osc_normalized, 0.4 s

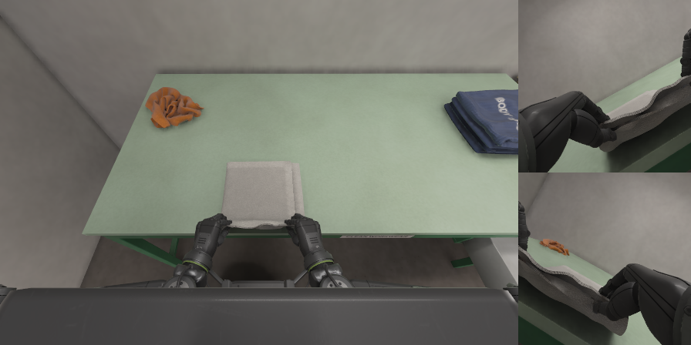R 304 -83 865, 55 30 -78, 82 0 58, 2, tips 13 28 105, 19 44 106, 2 42 105, -11 37 102, -23 40 92. L 304 87 865, 55 -30 -78, -82 0 -58, 4, tips 13 -28 106, 19 -44 106, 4 -44 107, -10 -35 100, -23 -40 92. Base. Head 0 57. Camera 120 0 1411, 54 0 -84, 0 -100 0

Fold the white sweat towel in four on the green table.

[0.177, -0.004, 0.133, -0.001, 0.230, -0.003, 1.00, 0.000, 0.000, 0.000, 0.000, 0.000, 0.000, 0.000, 0.000, 0.000, 0.000, 0.000, 0.000, 0.000, 0.000, 0.000, 0.180, -0.007, 0.134, -0.005, 0.232, 0.004, 1.00, 0.000, 0.000, 0.000, 0.000, 0.000, 0.000, 0.000, 0.000, 0.000, 0.000, 0.000, 0.000, 0.000, 0.000, 0.000, 0.000, 0.000, 0.000, 0.000, 0.000]
